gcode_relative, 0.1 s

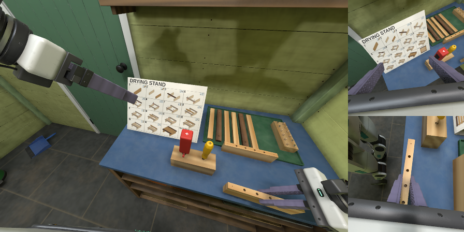R 263 -293 877, 10 49 -86, 98 -20 0, 19. L 412 193 1184, 55 -32 -77, -50 -87 0, 128. Base. Head 5 45. Camera 151 7 1357, 71 6 -71, 9 -100 0

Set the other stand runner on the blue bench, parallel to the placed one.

T1 G91 G1 X-0.4 Y0.1 Z-2.0 A0.0 B0.0 C0.0 S0.3
